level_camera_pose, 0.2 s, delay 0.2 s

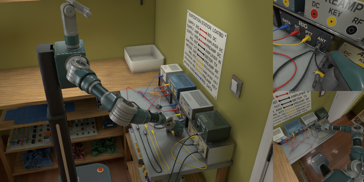R 201 1029 1260, -13 94 32, 93 0 38, 8, tips 17 30 106, 18 63 107, 6 43 74, -10 40 66, -22 39 60. Base. Camera 1031, -1 51 86, 100 1 0
R550757565487594532593500538008t500500500i500500500m500500500r500500500l500500500 B500500500

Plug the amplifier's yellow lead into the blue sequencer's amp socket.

R550757565487594532593500538007i500499500m500500501
